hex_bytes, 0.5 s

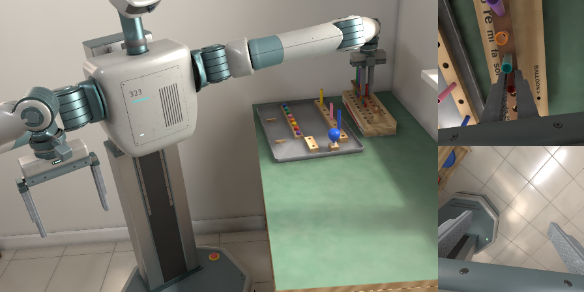R -382 545 751, 0 100 0, -85 0 -53, 128. L 523 710 1648, 0 100 0, 100 0 -2, 13. Base. Camera 833, -6 48 88, 99 12 0

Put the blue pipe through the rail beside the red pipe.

8017F97FE8008008000007F07F45DC800800800BFA800800800
